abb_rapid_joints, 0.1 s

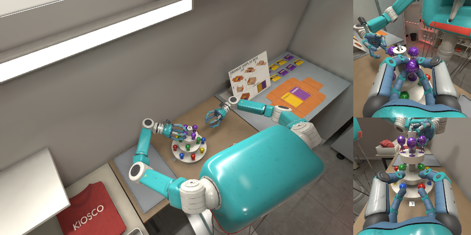R joints 41 40 -49 79 -41 62 -137, 448 -81 166, -17 97 -17, 72 0 -70, 44, tips 0 -29 123, 29 0 123, 0 29 123, -29 0 123. L joints 49 37 -43 72 136 -93 44, 415 116 219, -56 -81 -21, -67 29 68, 24, tips 0 19 123, 18 0 123, 0 -19 123, -19 0 123. Torso joints 502. Base. Camera -134 410 1163, 56 -26 -79, -45 -89 -3
T_ROB_R: MoveAbsJ [41.3,40.3,-49.0,79.1,-40.8,62.2,-137.4], vmax, fine, tool0;
T_ROB_R: g_MoveTo 44.0;
T_ROB_R: Set_thumb [0.0,-28.7,123.4];
T_ROB_R: Set_index [28.6,0.0,123.1];
T_ROB_R: Set_middle [0.0,28.7,123.3];
T_ROB_R: Set_ring [-28.7,0.0,123.2];
T_ROB_L: MoveAbsJ [48.6,37.3,-43.2,71.5,136.1,-92.7,43.9], vmax, fine, tool0;
T_ROB_L: g_MoveTo 23.9;
T_ROB_L: Set_thumb [0.0,18.6,122.6];
T_ROB_L: Set_index [18.3,0.0,123.1];
T_ROB_L: Set_middle [0.0,-18.8,122.7];
T_ROB_L: Set_ring [-19.0,0.0,122.5];
Set_torso [502.4];
Set_base [0.0,0.0,0.0];

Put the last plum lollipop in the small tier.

T_ROB_R: g_MoveTo 44.2;
T_ROB_R: Set_thumb [0.0,-28.3,123.3];
T_ROB_R: Set_index [28.3,0.0,123.1];
T_ROB_R: Set_middle [0.0,28.8,123.3];
T_ROB_R: Set_ring [-28.8,0.0,123.2];
T_ROB_L: MoveAbsJ [48.6,37.4,-43.1,71.4,136.1,-92.8,43.8], vmax, fine, tool0;
T_ROB_L: g_MoveTo 9.0;
T_ROB_L: Set_thumb [0.0,13.6,120.1];
T_ROB_L: Set_index [9.8,0.0,119.1];
T_ROB_L: Set_middle [0.0,-10.8,119.2];
T_ROB_L: Set_ring [-11.0,0.0,119.0];
Set_base [0.1,0.0,0.0];
